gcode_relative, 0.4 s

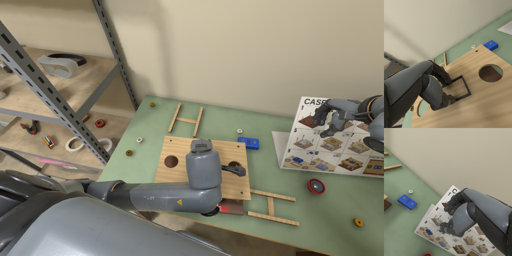R 543 -238 1083, -2 -1 -100, 98 22 -2, 30, tips 17 24 123, 26 70 124, 6 70 125, -13 40 67. L 378 72 958, 0 -2 -100, -94 -35 0, 36, tips 13 -22 123, 26 -72 124, 6 -78 124, -14 -43 57. Base. Camera 120 25 1494, 56 20 -80, 34 -94 0

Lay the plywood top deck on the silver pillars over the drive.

T1 G91 G1 X0.0 Y0.0 Z0.0 A0.0 B0.0 C0.0 S30.1
T2 G91 G1 X1.7 Y0.2 Z-2.7 A0.0 B0.0 C0.0 S21.4
